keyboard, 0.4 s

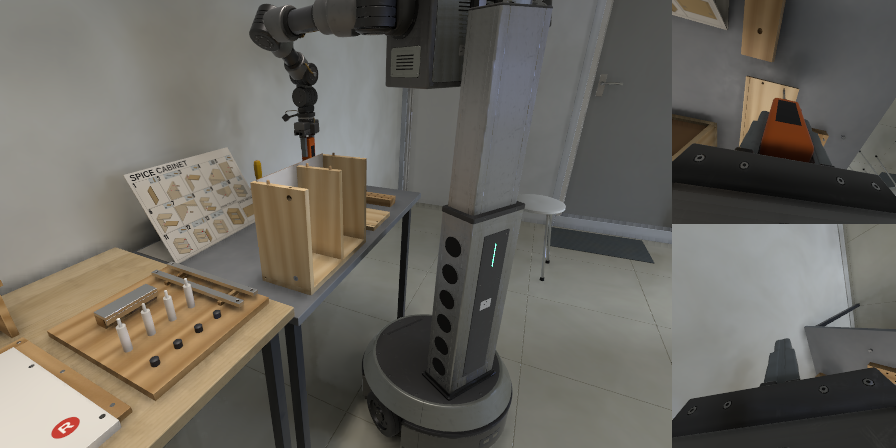R 358 48 1774, -66 57 49, 46 82 -34, 0. L -117 309 1410, 0 100 0, 47 0 88, 42. Base. Camera 1279, -1 40 91, 100 3 0

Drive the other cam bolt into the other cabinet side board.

L> f5 x10
